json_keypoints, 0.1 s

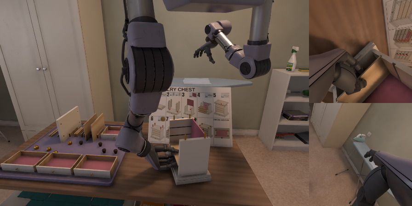R 448 -299 1189, 10 -6 -99, 99 7 10, 96, tips 15 -37 107, 29 132 104, 5 133 105, -19 133 102, -45 125 81. L 37 85 886, -15 -99 -6, -24 -2 97, 3, tips 15 -36 124, 21 -57 125, 5 -51 124, -11 -51 121, -29 -51 110. Base. Camera -503 349 1329, 89 -29 -35, -32 -95 -2
{"right": {"points": [435.3, -291.5, 1308.4, 390.0, -303.0, 1183.6, 505.1, -294.3, 1194.9], "thumb": [15.2, -36.8, 107.2], "index": [29.1, 132.5, 104.3], "middle": [5.0, 133.4, 105.4], "ring": [-19.0, 133.3, 101.9], "little": [-45.0, 125.3, 81.4]}, "left": {"points": [54.9, 203.1, 893.3, 34.2, 84.4, 897.6, 39.7, 84.9, 875.2], "thumb": [15.2, -36.0, 123.6], "index": [21.3, -57.2, 125.1], "middle": [5.0, -51.1, 124.1], "ring": [-11.1, -50.6, 121.2], "little": [-29.0, -51.4, 109.5]}, "base": [0.0, 0.0, 0.000]}

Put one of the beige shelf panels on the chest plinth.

{"right": {"points": [435.4, -292.3, 1308.3, 390.0, -303.9, 1183.5, 505.1, -295.2, 1194.8], "thumb": [14.9, -37.8, 106.3], "index": [29.3, 132.5, 104.0], "middle": [5.0, 133.4, 105.5], "ring": [-19.3, 133.4, 101.8], "little": [-45.6, 126.2, 81.2]}, "left": {"points": [54.3, 200.5, 891.2, 31.8, 81.8, 904.9, 41.0, 82.1, 866.8], "thumb": [15.2, -29.7, 123.7], "index": [22.2, -63.2, 125.2], "middle": [5.0, -66.1, 124.1], "ring": [-12.1, -60.6, 121.2], "little": [-31.0, -61.4, 109.5]}, "base": [-0.1, -0.1, 0.000]}
